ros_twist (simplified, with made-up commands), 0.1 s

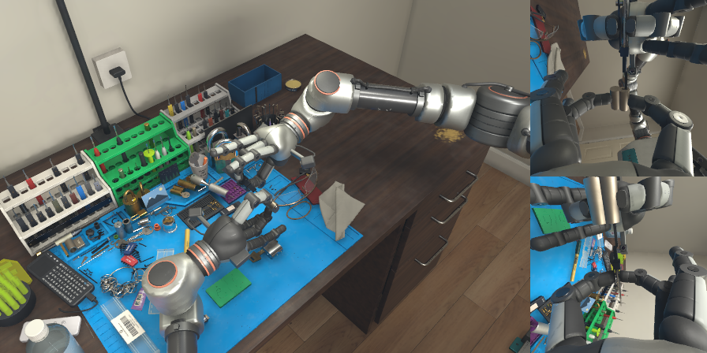R 693 44 949, -1 96 -29, -2 29 96, 2, tips 0 -13 128, 23 78 145, 0 6 130, -23 85 142. L 613 27 942, 1 -99 11, -12 11 99, 19, tips 0 21 128, 23 -77 145, 0 -16 131, -23 -77 145. Base. Camera 210 385 1555, 54 -46 -71, -67 -74 -2

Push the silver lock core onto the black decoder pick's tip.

right_twist: {linear: {x: 0.003, y: 0.001, z: -0.005}, angular: {x: 0.00, y: 0.00, z: 0.00}}
right_gripper: {position: 0.000}
right_thumb: {thumb_x: 0.000, thumb_y: 0.000, thumb_z: 0.000}
right_index: {index_x: 0.000, index_y: 0.000, index_z: 0.000}
right_middle: {middle_x: 0.000, middle_y: 0.000, middle_z: 0.000}
right_ring: {ring_x: 0.000, ring_y: 0.000, ring_z: 0.000}
left_twist: {linear: {x: 0.000, y: 0.000, z: 0.000}, angular: {x: 0.00, y: 0.00, z: 0.00}}
left_gripper: {position: 0.005}
left_thumb: {thumb_x: 0.000, thumb_y: 0.003, thumb_z: 0.012}
left_index: {index_x: 0.000, index_y: 0.000, index_z: 0.000}
left_middle: {middle_x: 0.000, middle_y: 0.000, middle_z: 0.000}
left_ring: {ring_x: 0.000, ring_y: 0.000, ring_z: 0.000}
cmd_vel: {linear: {x: 0.000, y: 0.000}, angular: {z: 0.00}}
